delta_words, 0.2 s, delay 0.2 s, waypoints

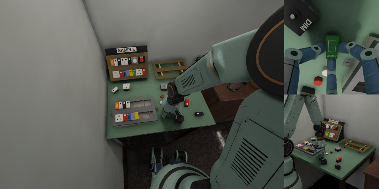R 149 631 243, 0 100 -1, -99 0 10, 25, tips 0 -20 147, 18 11 147, -18 10 147. Base. Camera 666, 0 87 50, 100 0 0

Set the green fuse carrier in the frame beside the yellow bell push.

R left 1 up 19 close 18t500513493i484490491m517491490 B500500500
